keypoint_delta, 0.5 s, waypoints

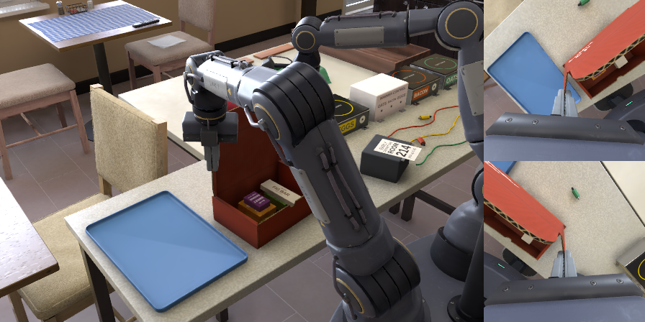R 124 584 1112, -6 100 4, 2 -3 100, 1. L -82 583 920, -3 100 7, 100 3 -5, 1. Base. Camera 776, -2 53 85, 100 3 0

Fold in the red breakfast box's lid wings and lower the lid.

R511510451472496533490496519 L548510485469496529482496510 B500500500
